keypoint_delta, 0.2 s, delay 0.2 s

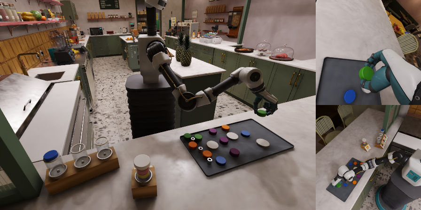R 526 438 697, 0 100 0, 98 0 -18, 35, tips 15 21 124, 24 70 125, 7 71 125, -10 41 57, -22 41 53. Base. Camera 580, -1 48 88, 100 2 0

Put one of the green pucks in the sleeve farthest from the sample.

R492442425515501500483501502t502517496i499492498m500492497r500502499l500501498 B500500500
